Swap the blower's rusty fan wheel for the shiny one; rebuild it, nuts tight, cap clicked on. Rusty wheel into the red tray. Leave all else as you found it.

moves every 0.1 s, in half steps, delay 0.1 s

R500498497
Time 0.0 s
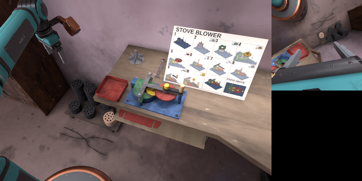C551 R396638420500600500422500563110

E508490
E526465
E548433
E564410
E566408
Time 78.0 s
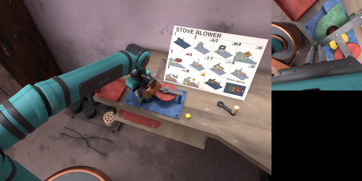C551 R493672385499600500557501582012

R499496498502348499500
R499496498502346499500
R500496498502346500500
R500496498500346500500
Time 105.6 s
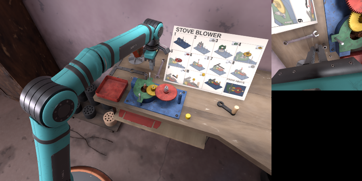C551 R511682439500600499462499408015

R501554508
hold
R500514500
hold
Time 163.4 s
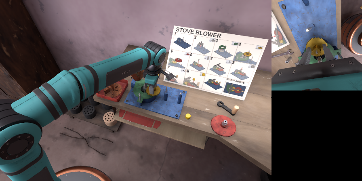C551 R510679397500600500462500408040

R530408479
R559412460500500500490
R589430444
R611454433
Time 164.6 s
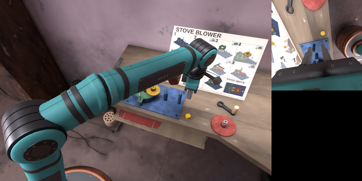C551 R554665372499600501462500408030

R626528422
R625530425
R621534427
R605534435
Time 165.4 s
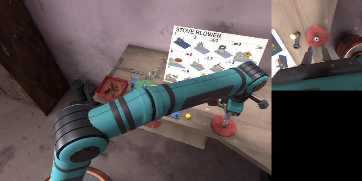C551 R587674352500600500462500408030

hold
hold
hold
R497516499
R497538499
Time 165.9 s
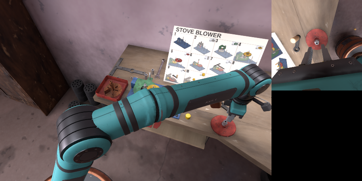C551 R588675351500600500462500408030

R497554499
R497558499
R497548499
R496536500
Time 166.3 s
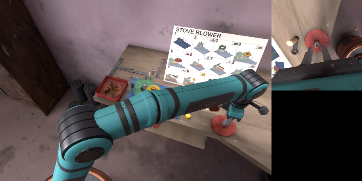C551 R588683351500600500462500408030

R497522499
hold
hold
R498498501500500500478
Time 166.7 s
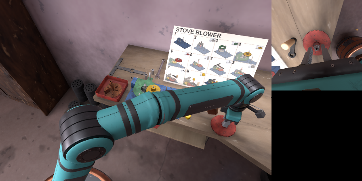C551 R588687351500600500462500408030

hold
hold
hold
hold
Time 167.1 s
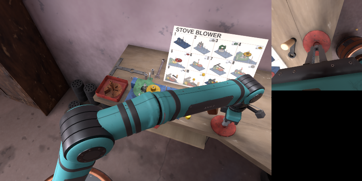C551 R588687351500600500462500408014

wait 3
R496496502
hold
hold
R491472504
R480446510
R458420524
R434406540
R414406555
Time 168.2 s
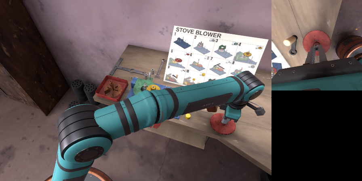C551 R585682353500600500462500408014

R402414562
R395422565
R391430566
R388436570
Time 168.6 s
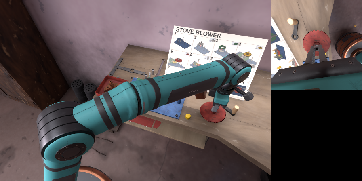C551 R570668363500600500462500408014

R388440570
R386444571
R385448573
R383454574
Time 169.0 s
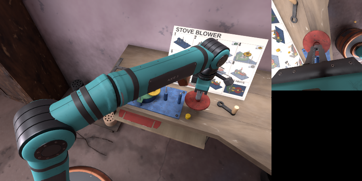C551 R553660373500600500462500408014

R381458575
R384466571
R389474567
R410490554
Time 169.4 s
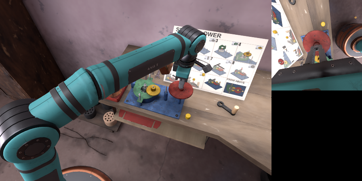C551 R536654385500600500462500408014

R432504541
R460506525
hold
R491500504
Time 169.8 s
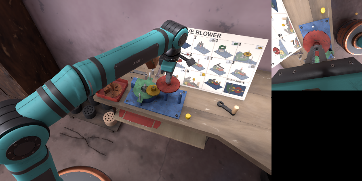C551 R526655391500600500462500408014

hold
hold
hold
R499504498
R499514498
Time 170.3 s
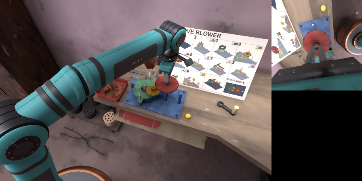C551 R525655391500600500462500408014

R499522498
R497526499
R497528499
R497530499
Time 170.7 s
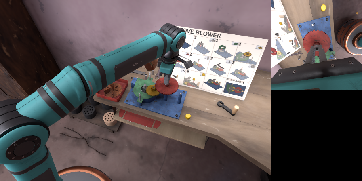C551 R525659391500600500462500408014

R497540499
R497550499
R497550499
R497542499
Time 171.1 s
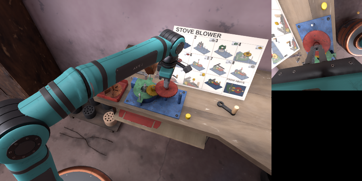C551 R525666391500600500462500408014

hold
hold
hold
hold
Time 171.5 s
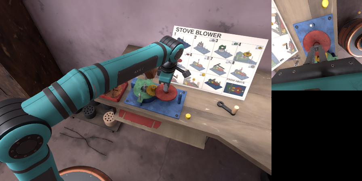C551 R525671391500600500462500408014

hold
R500500500500500500516
hold
hold
hold
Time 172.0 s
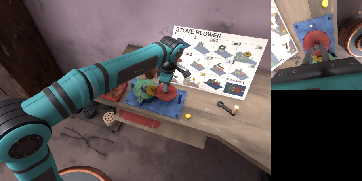C551 R525671391500600500462500408030

R497494499
R496470500
R496444506
R489430531
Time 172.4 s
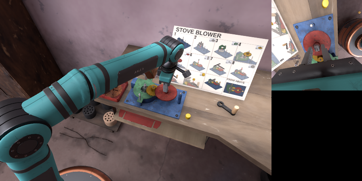C551 R525669391500600500462500408030

R480432562
R472456596
R466480618
R462508628
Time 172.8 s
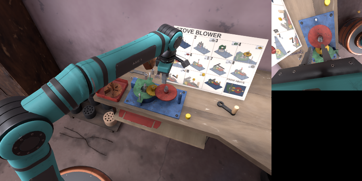C551 R523660401500600500462500408030

R461526633
R461538631
R462548628
R463556621
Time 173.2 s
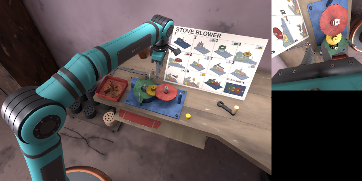C551 R517664421500600500462500408030

R466560611
R474556589
R480548562
R488532535
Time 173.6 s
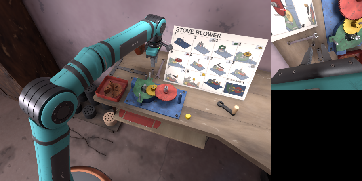C551 R513673438500600499462499408030

hold
hold
hold
hold
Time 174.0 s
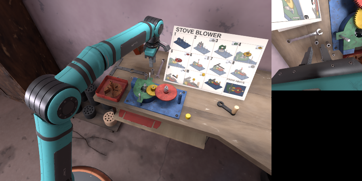C551 R511677441500600500462500408030

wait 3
R501498497
hold
hold
R501520497
R499542498
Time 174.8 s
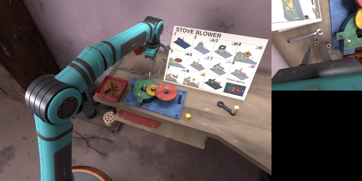C551 R512677441500600500462500408030

R499564498
R499568498
R499560498
R499544498
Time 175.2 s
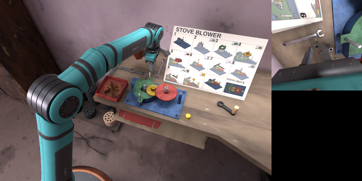C551 R512687441500600500462500408030

R499526498
R499512498
hold
R499500498500500500479
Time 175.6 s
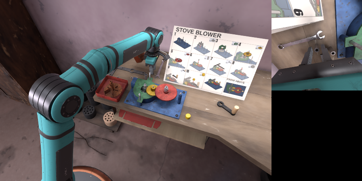C551 R512691441500600500462500408030

hold
hold
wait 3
R498472496
R499444492
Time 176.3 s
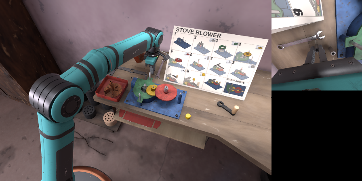C551 R512691441500600500462500408015

R495410478
R491390463
R485384443
R481388428
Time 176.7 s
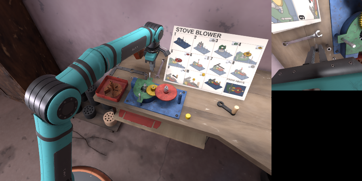C551 R511678438500600500462500408015

R480402413
R478420410
R480450420
R485480437
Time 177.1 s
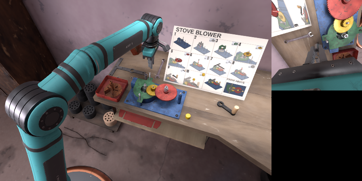C551 R508664425500600500462500408015

R490498461
hold
hold
hold
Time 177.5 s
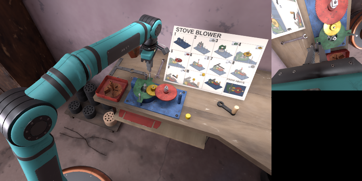C551 R507663419500600500462500408015

hold
R499504498
R499514498
R499522498
R497528499
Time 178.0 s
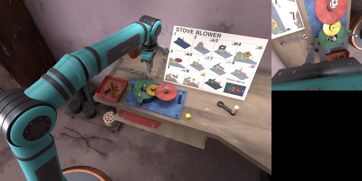C551 R507664419500600500462500408015

R497530499
R497532499
R499542498
R499552498
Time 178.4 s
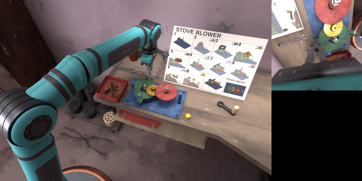C551 R507669419500600500462500408015

R499552498
R499542498
R499526498
hold
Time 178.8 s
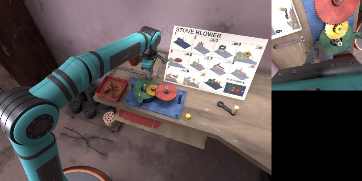C551 R507677419500600500462500408015

hold
hold
hold
hold
R499498498500500500515
